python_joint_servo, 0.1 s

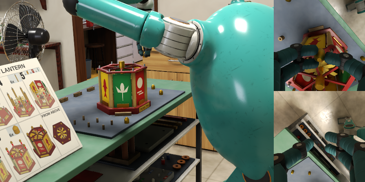R joints 120 115 -66 128 120 -102 -124, 331 -358 249, 0 0 -100, -98 19 0, 18, tips 0 -18 145, 12 17 146, -12 17 147. L joints 129 66 -75 123 -70 88 -118, 398 99 204, 7 -3 -100, -91 41 -7, 7, tips 0 16 130, 12 -10 131, -12 -8 130. Torso joints 384. Base. Camera -727 970 445, 78 -57 -26, -60 -80 -4
right.servo_j([2.096, 2.012, -1.148, 2.235, 2.101, -1.788, -2.165])
right.gripper.move(0.018)
right.move_thumb(0.000, -0.018, 0.145)
right.move_index(0.012, 0.017, 0.146)
right.move_middle(-0.012, 0.017, 0.147)
left.servo_j([2.259, 1.153, -1.308, 2.155, -1.225, 1.540, -2.053])
left.gripper.move(0.007)
left.move_thumb(0.000, 0.016, 0.130)
left.move_index(0.012, -0.010, 0.131)
left.move_middle(-0.012, -0.008, 0.130)
torso.move(0.384)
base.move(0.000, 0.000, 0.000)

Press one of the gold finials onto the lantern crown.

right.servo_j([2.096, 2.012, -1.147, 2.235, 2.100, -1.789, -2.165])
right.move_middle(-0.012, 0.016, 0.147)
left.servo_j([2.253, 1.207, -1.308, 2.194, -1.211, 1.543, -2.070])
left.gripper.move(0.000)
left.move_thumb(0.000, 0.012, 0.128)
left.move_index(0.012, -0.007, 0.129)
left.move_middle(-0.012, -0.005, 0.129)
